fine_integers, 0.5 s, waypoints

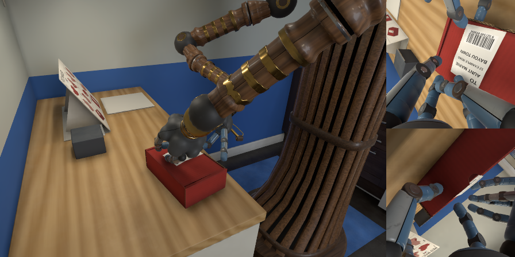R 609 -46 939, 88 15 -46, 45 7 89, 36, tips 0 -34 184, 146 0 157, 0 22 179, -146 0 157. L 713 4 975, 3 -71 -70, -95 20 -24, 0, tips 0 -27 160, 32 -5 189, -1 -35 190, -29 -6 188. Base. Camera 950 608 1382, -41 -79 -46, -89 46 1
60937,-4626,93896,14424,16998,10411,3579,0,-3370,18360,14619,10,15731,-14,2169,17883,-14609,-14,15750,71276,428,97483,15090,-20678,8841,0,0,-2729,15984,3219,-503,18934,-132,-3539,18996,-2938,-559,18838,0,0,0

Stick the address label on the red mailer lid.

60440,-4724,93839,14427,16998,10414,2348,0,-2219,17885,14580,10,15752,-14,2203,17817,-14620,-15,15778,69567,66,98978,15142,-20695,8823,0,0,-2782,15939,3233,-502,18959,-132,-3273,18963,-7658,-419,19144,7,4,2
